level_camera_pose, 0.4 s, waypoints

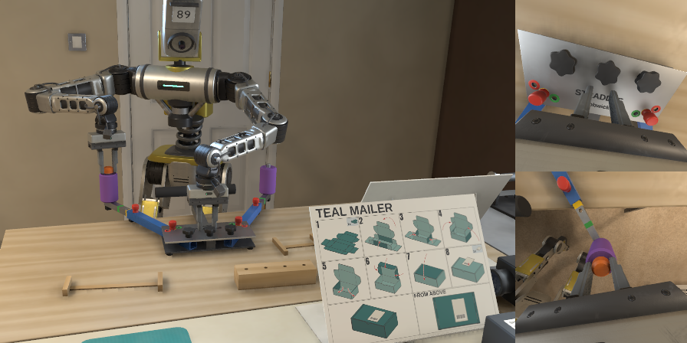R -468 527 1750, 1 100 -1, -87 0 -50, 31. L -124 615 1505, 0 100 0, -97 0 -25, 30. Base. Camera 670, 1 28 96, 100 -4 0
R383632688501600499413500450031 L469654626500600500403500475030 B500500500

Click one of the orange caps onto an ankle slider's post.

R383631688501600500413500450000 L469655626500600500403501475030
